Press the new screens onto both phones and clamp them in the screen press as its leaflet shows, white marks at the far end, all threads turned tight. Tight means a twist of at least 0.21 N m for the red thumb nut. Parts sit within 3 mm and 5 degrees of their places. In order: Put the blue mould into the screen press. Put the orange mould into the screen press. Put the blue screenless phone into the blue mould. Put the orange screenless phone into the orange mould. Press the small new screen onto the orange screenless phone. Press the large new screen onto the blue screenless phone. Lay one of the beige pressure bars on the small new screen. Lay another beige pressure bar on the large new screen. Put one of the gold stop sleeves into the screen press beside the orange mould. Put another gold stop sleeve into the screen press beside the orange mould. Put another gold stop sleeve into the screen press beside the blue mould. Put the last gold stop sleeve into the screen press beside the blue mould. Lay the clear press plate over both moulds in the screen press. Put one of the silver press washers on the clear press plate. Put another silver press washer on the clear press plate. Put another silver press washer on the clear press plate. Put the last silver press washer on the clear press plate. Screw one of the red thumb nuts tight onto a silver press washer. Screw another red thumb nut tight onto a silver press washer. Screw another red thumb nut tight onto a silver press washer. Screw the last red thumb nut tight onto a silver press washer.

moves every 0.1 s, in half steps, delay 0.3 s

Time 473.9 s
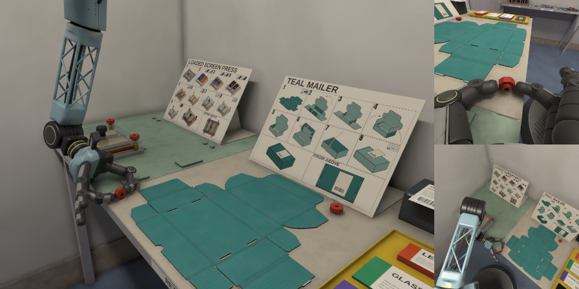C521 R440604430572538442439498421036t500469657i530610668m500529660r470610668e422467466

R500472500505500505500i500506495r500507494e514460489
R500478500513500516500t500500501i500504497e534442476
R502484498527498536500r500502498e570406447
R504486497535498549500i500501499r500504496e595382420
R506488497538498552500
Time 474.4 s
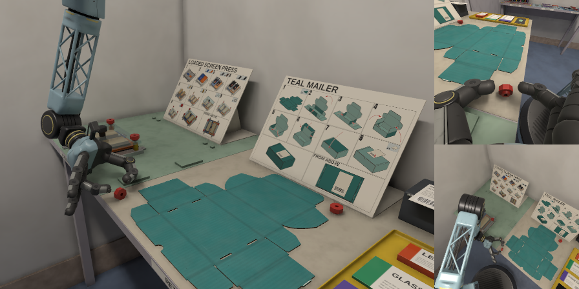C521 R439598430571543444439498421040t500467657i530623658m500531660r470622660e425457464

R504494497537498550500
R504496497535498549500r500503497e576406401
R503496495535500547500
R506496497535500547500
R506496497535500547500r500503497e563436395
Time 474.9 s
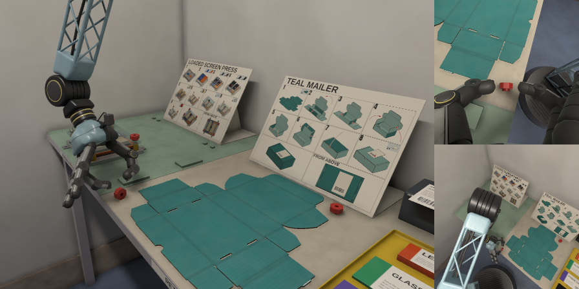C521 R440596430545582465442498419040t500467658i530624657m500531660r470621660e446431443

R506498497534498545500e545442409
R504498497532498543500e540456418
R504498497532500541500r500503497e551474410
R507498495530500541500e563490399
R503500493524500534500r500503497e564506401
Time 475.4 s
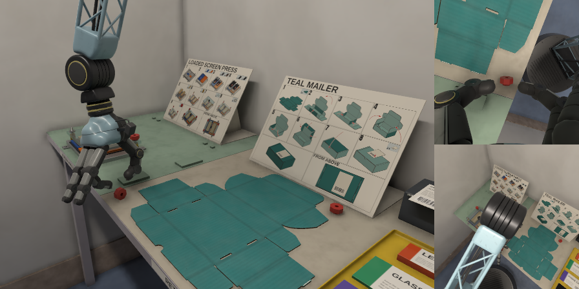C521 R439596430511599491443499418040t500467658i530624657m500531660r470620662e460417420

R503500495519500525500r500503497
R502502500513500514500r500503497
Rr500503497
hold
Rr500505496
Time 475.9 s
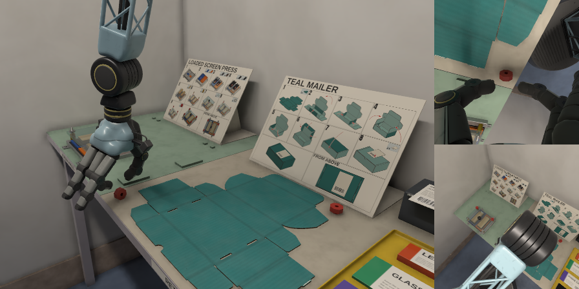C521 R440596429486599510443500418040t500467658i530624657m500531660r470617664e472417400

Rr500506495
R500502500t500501500m500498500r500509492
R500512500t500502499i500499501m500497499r500506495
R498522498500502500500t500501500i500501500m500498500r500506495
R500530498t500501500
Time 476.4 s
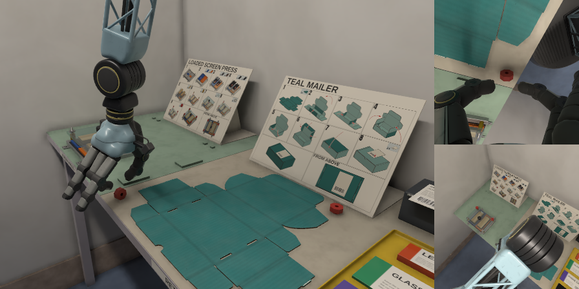C521 R440596429486598510443500418040t500467658i530624657m500531660r470619662e473417398

R500534498
R500532500
R498528500
R500520500
R500514500
